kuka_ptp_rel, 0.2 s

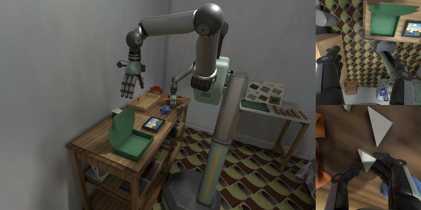R joints 77 66 -120 86 -47 -6 -12, 447 -493 23, 4 -4 -100, -54 84 -6, 22, tips 0 -21 145, 23 21 147, 0 19 147, -23 18 146. L joints 9 139 1 117 -73 48 -150, 367 445 523, 0 0 -100, 0 -100 0, 126, tips 0 76 145, 23 -74 147, 0 -74 147, -23 -74 147. Torso joints 859. Base. Camera -23 1080 798, 34 -84 -43, -91 -40 6

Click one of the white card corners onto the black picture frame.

R: GRIP(18.7)
